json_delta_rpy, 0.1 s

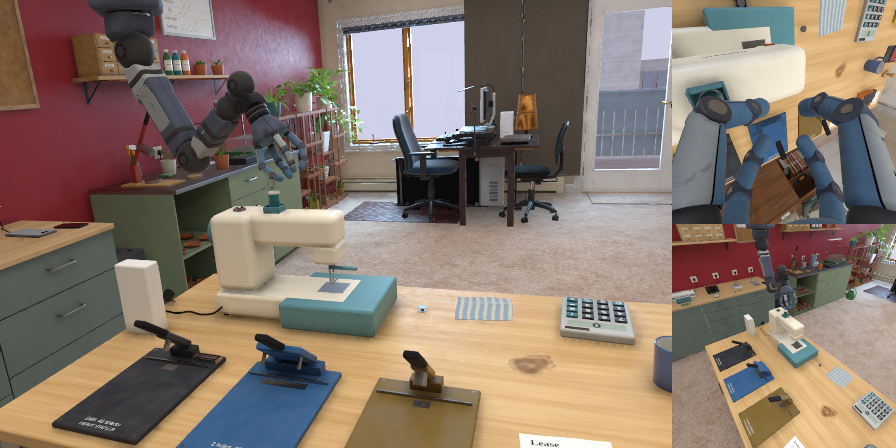R 330 357 1149, 34 37 -87, 93 3 38, 46, tips 0 -31 147, 30 0 146, 0 31 146, -31 0 147. Base. Camera 1617 166 1345, -94 22 -26, 24 97 -7

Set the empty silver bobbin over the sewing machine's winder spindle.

{"base": {"forward": 4.0, "left": 10.1, "turn_left": -0.1}}
